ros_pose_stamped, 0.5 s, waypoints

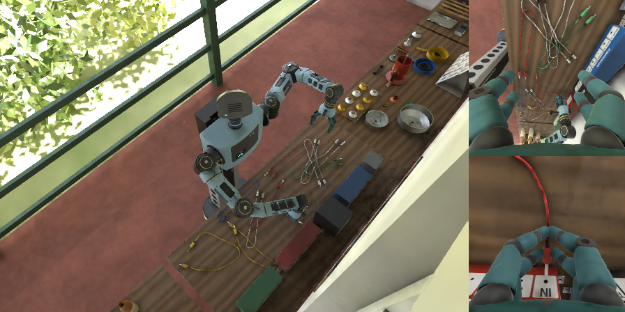R 471 5 849, -10 -1 -99, -6 100 0, 0, tips 18 -2 131, 19 8 132, -19 13 130, -19 -12 130. L 300 412 1135, 4 -25 -97, 98 17 0, 88, tips 19 52 131, 19 -52 131, -19 -52 131, -19 52 131. Base. Camera 775 -660 2594, -40 35 -85, 71 70 -5
right_pose: {position: {x: 0.4707, y: 0.0050, z: 0.8488}, orientation: {x: 0.028, y: -0.998, z: 0.002, w: 0.051}}
right_gripper: {position: 0.0000}
right_thumb: {thumb_x: 0.0185, thumb_y: -0.0020, thumb_z: 0.1309}
right_index: {index_x: 0.0186, index_y: 0.0075, index_z: 0.1317}
right_middle: {middle_x: -0.0186, middle_y: 0.0127, middle_z: 0.1304}
right_ring: {ring_x: -0.0186, ring_y: -0.0117, ring_z: 0.1299}
left_pose: {position: {x: 0.3000, y: 0.4120, z: 1.1347}, orientation: {x: 0.637, y: 0.760, z: -0.085, w: 0.098}}
left_gripper: {position: 0.0878}
left_thumb: {thumb_x: 0.0186, thumb_y: 0.0520, thumb_z: 0.1314}
left_index: {index_x: 0.0186, index_y: -0.0520, index_z: 0.1309}
left_middle: {middle_x: -0.0186, middle_y: -0.0520, middle_z: 0.1309}
left_ring: {ring_x: -0.0186, ring_y: 0.0517, ring_z: 0.1310}
base: {forward: 0.0000, left: 0.0000, turn_left: 0.000}

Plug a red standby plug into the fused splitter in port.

right_pose: {position: {x: 0.5038, y: 0.0053, z: 0.8484}, orientation: {x: 0.029, y: -0.999, z: 0.002, w: 0.045}}
right_thumb: {thumb_x: 0.0185, thumb_y: 0.0191, thumb_z: 0.1173}
right_index: {index_x: 0.0186, index_y: -0.0243, index_z: 0.1103}
right_middle: {middle_x: -0.0186, middle_y: -0.0166, middle_z: 0.1136}
right_ring: {ring_x: -0.0186, ring_y: 0.0160, ring_z: 0.1141}
left_pose: {position: {x: 0.2998, y: 0.4117, z: 1.1348}, orientation: {x: 0.637, y: 0.760, z: -0.085, w: 0.098}}
left_gripper: {position: 0.0883}
left_thumb: {thumb_x: 0.0186, thumb_y: 0.0523, thumb_z: 0.1314}
left_index: {index_x: 0.0186, index_y: -0.0523, index_z: 0.1309}
left_middle: {middle_x: -0.0186, middle_y: -0.0524, middle_z: 0.1308}
left_ring: {ring_x: -0.0186, ring_y: 0.0523, ring_z: 0.1309}
